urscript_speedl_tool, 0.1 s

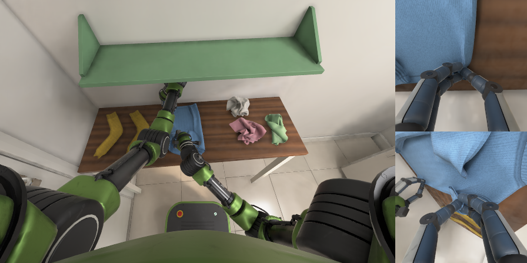R -113 673 368, -43 73 54, -4 58 -82, 0, tips 0 -6 146, 12 3 147, -12 3 148. L -168 710 601, 0 100 3, -100 0 4, 0, tips 0 8 146, 12 -6 146, -12 -3 146. Base. Camera 1531, 0 85 52, 100 0 0

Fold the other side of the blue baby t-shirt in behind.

speedl(in_tool([0.051, -0.017, -0.038, 0.00, 0.00, 0.00]), a=5) # right
rq_move(255) # right
set_thumb([0.000, 0.000, 0.000]) # right
set_index([0.000, 0.000, 0.000]) # right
set_middle([0.000, 0.000, 0.000]) # right
speedl(in_tool([-0.002, -0.005, -0.030, 0.02, -0.04, -0.02]), a=5) # left
rq_move(255) # left
set_thumb([0.000, 0.000, 0.000]) # left
set_index([0.000, 0.000, 0.000]) # left
set_middle([0.000, 0.000, 0.000]) # left
set_base([0.000, 0.000, 0.00])
